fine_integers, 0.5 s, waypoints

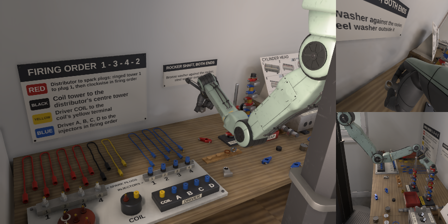R 774 173 905, 24 25 -94, 74 -67 0, 10, tips 22 36 128, 24 75 131, 8 54 76, -13 52 67. Base. Camera -559 438 1501, 91 -6 -41, -6 -100 2
77427,17273,90531,-27079,-12004,-4890,958,2230,3559,12846,2362,7461,13069,811,5394,7617,-1332,5210,6727,0,0,0

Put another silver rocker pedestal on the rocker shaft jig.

77427,17273,94031,-27081,-12002,-4890,0,2248,4117,12618,2478,6665,12720,811,5396,7606,-1331,5219,6730,-20,0,-2
